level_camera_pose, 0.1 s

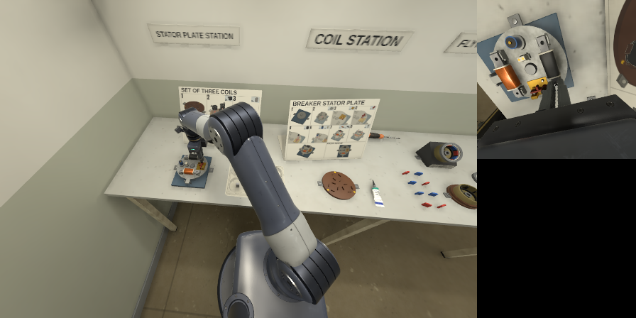R -187 615 494, 0 100 -1, 9 1 100, 8. Base. Head 6 53. Camera 1531, 0 80 61, 100 0 0
R453654374500600499509501600008 B500500500 E500500

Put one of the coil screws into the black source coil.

R453654374500600499509501600000
